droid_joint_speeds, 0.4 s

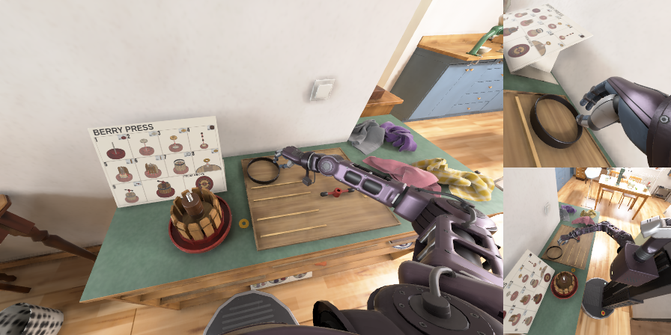R joints 43 63 -59 96 94 -15 -27, 561 -210 910, 41 30 -86, 69 51 51, 16, tips 13 25 105, 20 54 106, 5 54 105, -9 33 55, -18 33 50. Torso joints 664. Base. Camera 129 -18 1384, 67 -13 -74, -19 -98 0

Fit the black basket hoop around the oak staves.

[-0.30, -0.34, 0.57, -0.58, 0.77, -0.71, -1.28, 0.79, 0.000, 0.000, 0.000, 0.000, 0.000, 0.000, 0.000, 0.000, 0.000, 0.000, 0.000, 0.000, 0.000, 0.000, 0.000, 0.000, 0.000, 0.000, 0.000]
